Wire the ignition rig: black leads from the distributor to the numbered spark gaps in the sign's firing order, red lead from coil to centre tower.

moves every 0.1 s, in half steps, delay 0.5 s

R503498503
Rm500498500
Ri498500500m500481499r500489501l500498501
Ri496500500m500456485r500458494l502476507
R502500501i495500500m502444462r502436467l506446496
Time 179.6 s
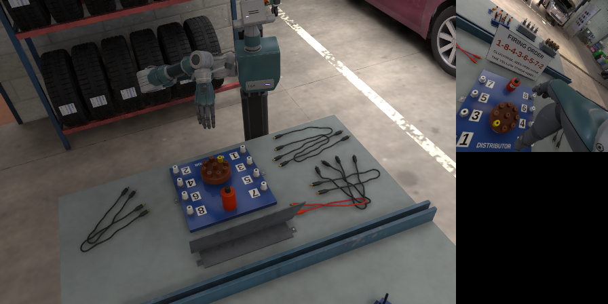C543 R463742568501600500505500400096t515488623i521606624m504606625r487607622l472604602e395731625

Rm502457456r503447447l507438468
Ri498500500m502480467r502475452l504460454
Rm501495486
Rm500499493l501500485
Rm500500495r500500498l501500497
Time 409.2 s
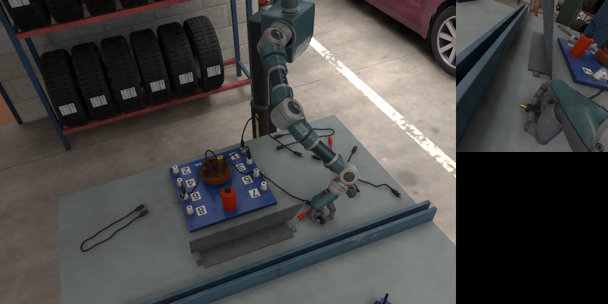C543 R566824492504595469400501493005t518534606i519563608m506545563r490542556l478541551e536732551

Rm500500504r500500502l501499504
R499496504t499497500i499502500r500500502
R499492504t499492500i498507499r500500502
R499486502t498487506i498513505m500500501r500500502
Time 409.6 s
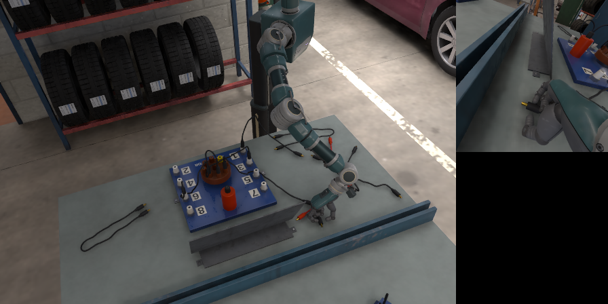C543 R566824492504595469400501493015t518526607i518569608m506544567r490540559l478540554e536732551

R499484502t499487509i499510507r500500502
R499482504i499506507r500500502
R501484504i500503504
R500482502t499499501i500502502
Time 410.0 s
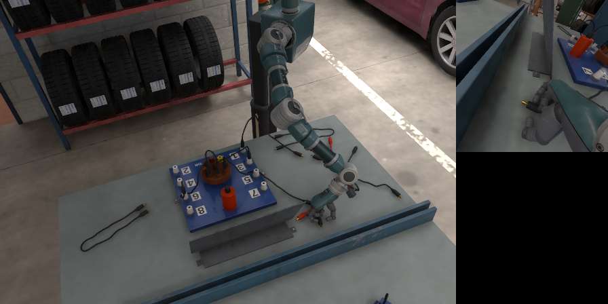C543 R566824492504595469400501493017t517524607i517570608m506543573r490540563l479539559e536731550

R499480502
R497474503
R499466504
R499460504t501500500
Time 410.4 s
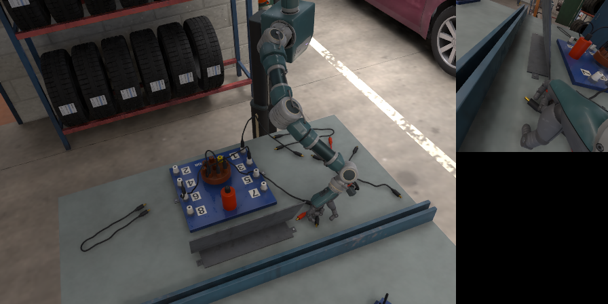C543 R566822492504595469400501493037t515510614i515582615m506543574r490540565l479539559e535730550

R499454504
R499454504
R499468502
hold
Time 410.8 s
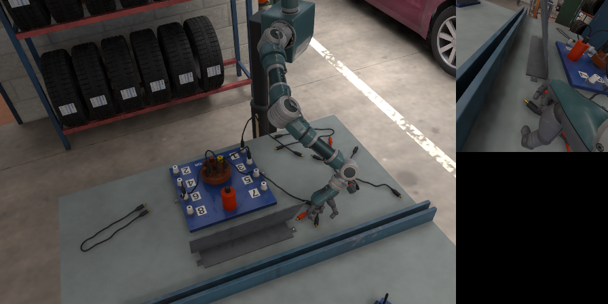C543 R566818492504595469400501493039t514509616i515584617m506543574r490540566l479539559e533728549

hold
hold
R499498504
B497502500
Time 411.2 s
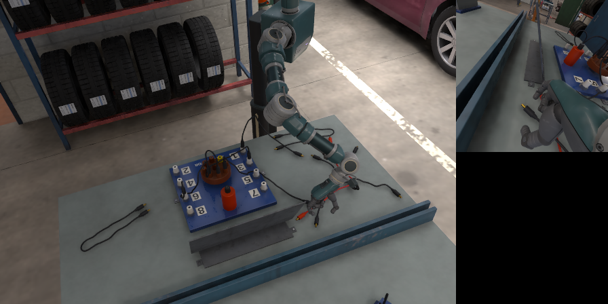C543 R565809493504595469400501493039t515509616i515584617m506543574r490540566l479539559e529723547

B488509500
B474518500
B461527499
B453532499
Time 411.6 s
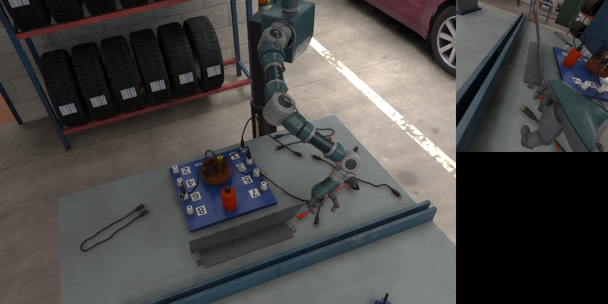C543 R566808492504595469400502493039t515509616i515584617m506543574r490540566l479539559e528722547

B449535499
B450534500
B456531500
B467524499
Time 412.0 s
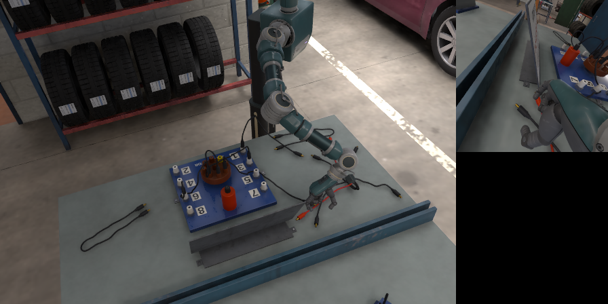C543 R563809499503595469400501493039t515509616i515584617m506543574r490540566l479539559e526722552

B480515499
hold
hold
hold
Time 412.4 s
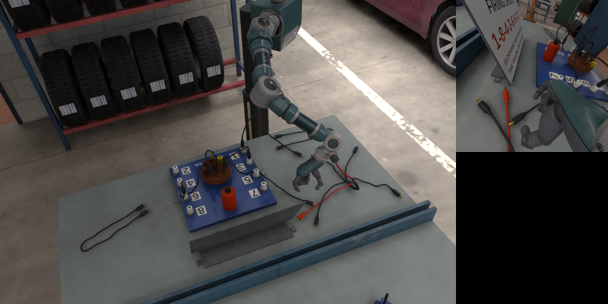C543 R554807523504595469400502493039t515509616i515584617m506543574r490540566l479539559e518722575

hold
hold
hold
hold
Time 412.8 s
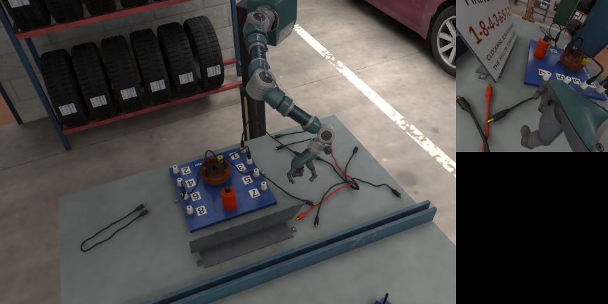C543 R551808532504595468400502493039t515509616i515584617m506543574r490540566l479539559e515723586

hold
hold
hold
R499492494498494500500t500501498i500499498
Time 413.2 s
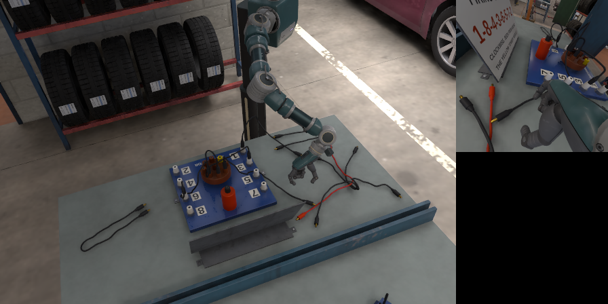C543 R552808531503595469400501493039t515509616i515584617m506543574r490540566l479539559e514722585

R498486486498486499500t501507491i501494491
R498488478497476497500t501512491i501489491
R498492476495468497500t501511494i501489494
R498496478493462498500t501509498i501490499
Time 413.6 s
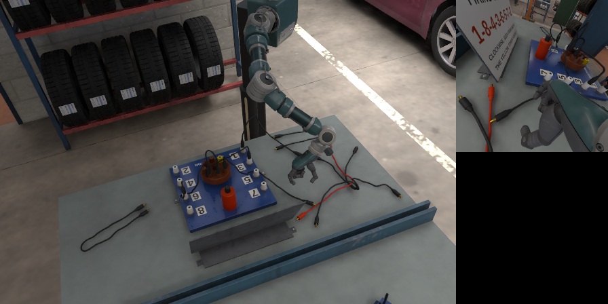C543 R551808531503595469400501493039t515509616i515584617m506543574r490540566l479539559e514722586

R501498481493460498500t501503499i501495500
R504498483495460497500i500496500
R504500483495460497500i500498500
R504500483493460496500t500501500
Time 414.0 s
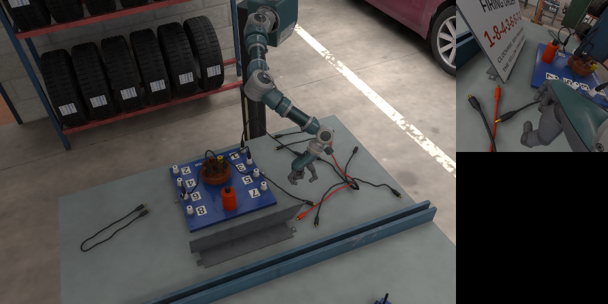C543 R552806527508594468402502482026t516518608i516576608m506543574r490540566l479539559e512721585

R506502484493460496500t500504500
R508504483493460496500t500502500i501497499
R510512483495460497500i500500499
R509532487495466497500t500501500i500498499
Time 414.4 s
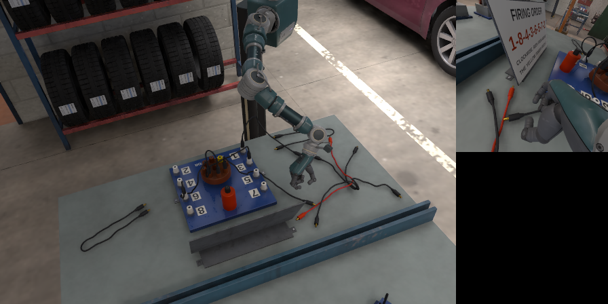C543 R552806522519593468410503456017t517523606i517568608m506543574r490540566l479539559e506719585

R508548490495476497500i500501500
R505552497498486499500
R504542501
R501524504
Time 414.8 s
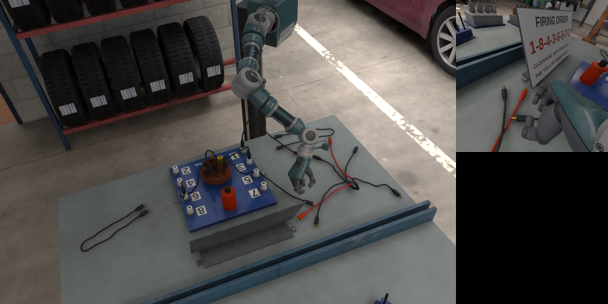C543 R554807518530591470426502433014t517526606i518566608m506543574r490540566l479539559e500718586

hold
hold
hold
hold
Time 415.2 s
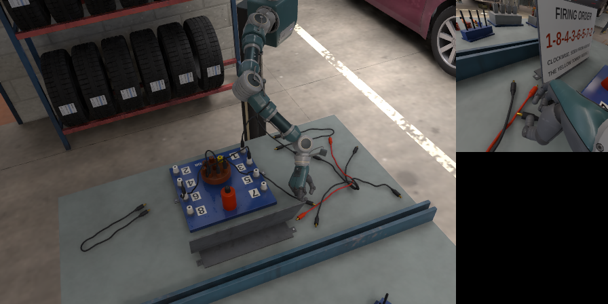C543 R556816516535590473438501422013t517527606i518566607m506543574r490540566l479539559e501721587

hold
R498496500
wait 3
R501500504500496500500
R501502504498492500500
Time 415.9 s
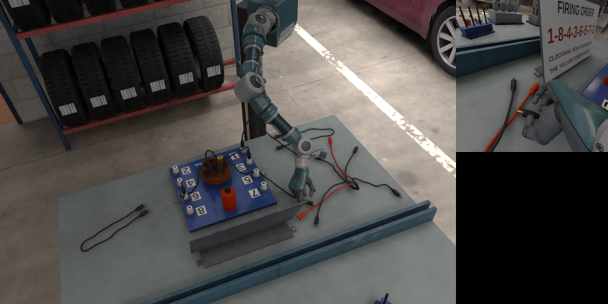C543 R556818516535590473437501422013t517527606i518567607m506543574r490540566l479539559e503723587

R501506504498486500500
R501510504498484500500
R500512502500486500500
R500512502500490500500
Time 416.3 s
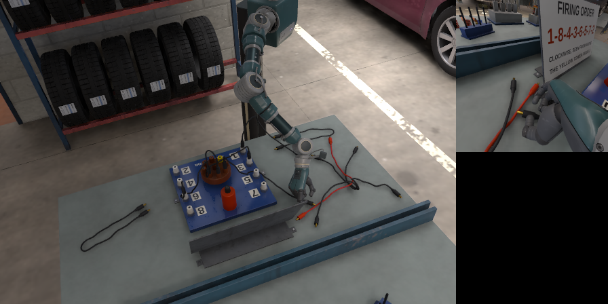C543 R556818516535590473437501422013t517527606i518567607m506543574r490540566l479539559e503723587

R501518504500494498500
R499524504
R499522504
R501516504
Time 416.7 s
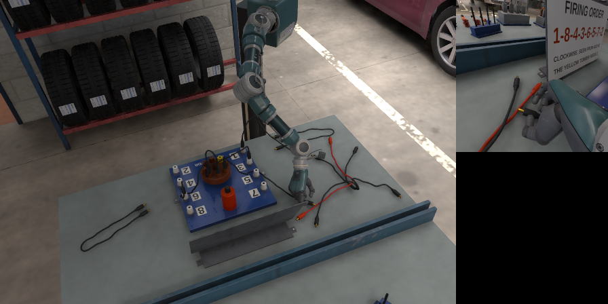C543 R556820516537590476445500416013t517527606i518567607m506543574r490540566l479539559e502724587

hold
hold
hold
Rt500503500i500498500
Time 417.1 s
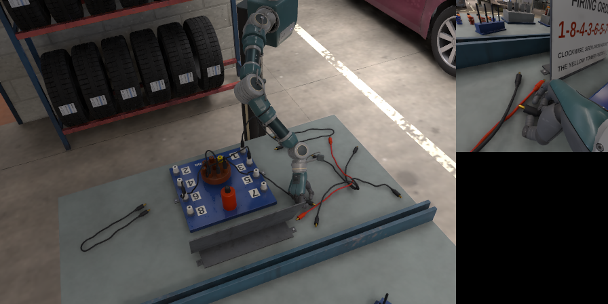C543 R556824516539589477448500415013t517527606i518567607m506543574r490540566l479539559e503726587

Rt500505500i500496500
Ri500496500
Ri500496500
Rt500502500i500495500
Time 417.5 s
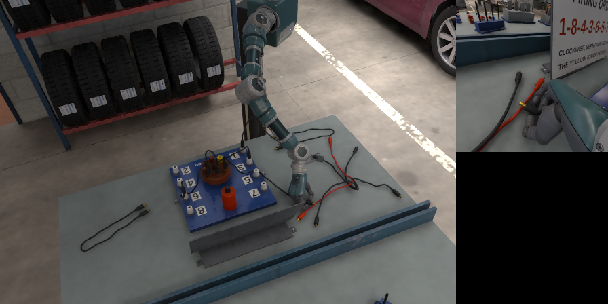C543 R556825516538589477448500415013t517527606i518567607m506543573r490540566l479539559e504727588

Rt500497500
Ri500495500
Rt501505497i501495497m500500501r500500499
Rt501513495i502490494m500501498r500500497l500500498
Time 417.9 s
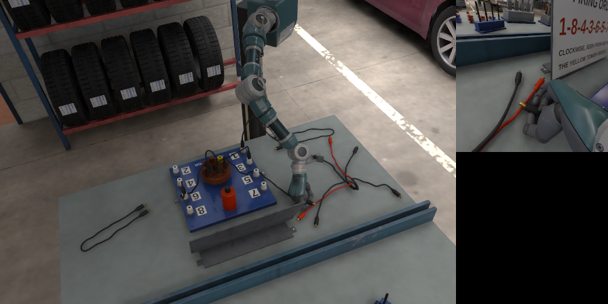C543 R556825516538589477448500415007t517531606i518563607m506543573r490540566l479539559e504727588

Rt502518491i503486490m500500497l501500497
Rt502516492m500500497r500500497
R501494504t502517492i503485492m500500497r500500497l501501497
R500484502m500500497r500500497
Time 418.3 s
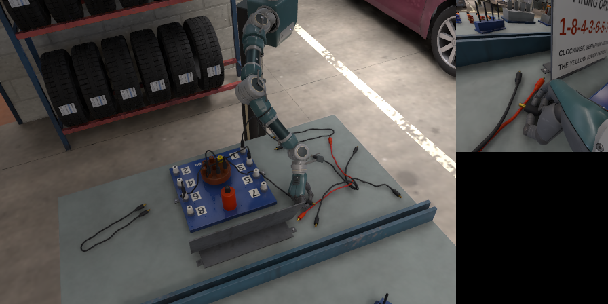C543 R556825516538589477448500415007t517529606i518559608m506543572r490540566l479539559e504727588

R499470502m500500497r500500497l500500498
R499460502t502516491m500500497r500500497l500500498
R499450504
R499442502m500501498r500501498l500501498e478466495
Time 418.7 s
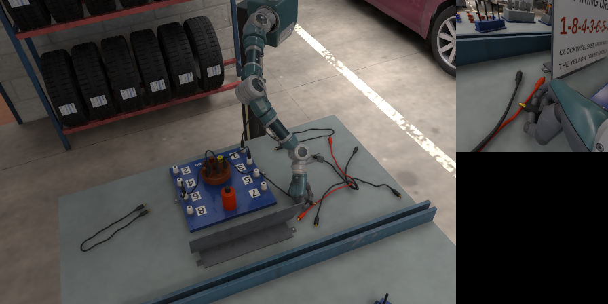C543 R557826516538589477448500415003t518533605i520558606m507543569r490540563l479539556e504727588

R499444504e482466494
R499450502e486474495
R499470504m500501499r500501499l500501499e491488498
Re496498501
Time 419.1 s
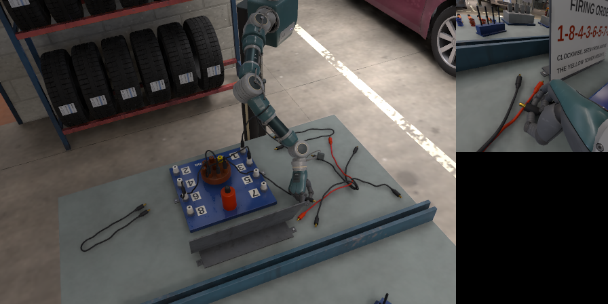C543 R557820516539589477448500415003t517533606i518558607m507544565r490540559l479540554e501725587

hold
Rm500500499r499501499
R500498502
R500488502
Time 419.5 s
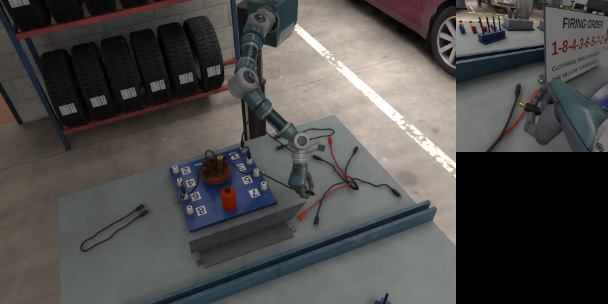C543 R556810516538589477448500415003t518533606i518558607m507545564r490541558l479541552e497718586

R500468502
R499444502
R499424504
R497412505
R499404504
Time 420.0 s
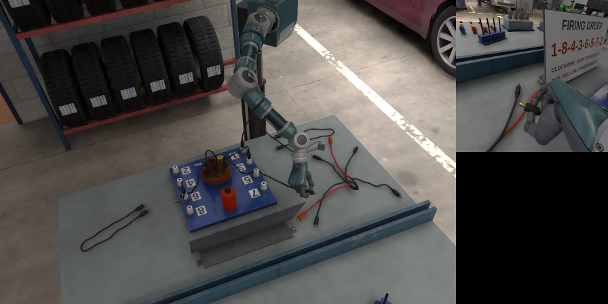C543 R556810516539589477448500415003t518533606i518558607m507545563r490542557l478542551e496717587

R500406502
R500412502
R500430502
R500446502
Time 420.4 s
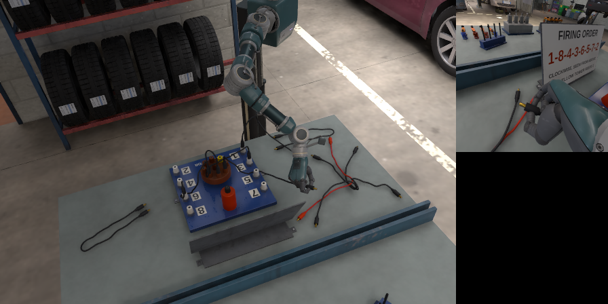C543 R556800516539589477448500415003t518533606i518558607m507545562r490542556l478542551e492713587

R500468502
R500482502
hold
hold
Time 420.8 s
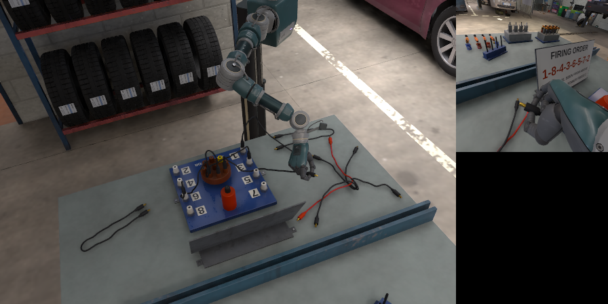C543 R556782516539589477448500414003t518533606i518558607m507545562r490542556l478542551e484707589

hold
hold
R499500504
hold
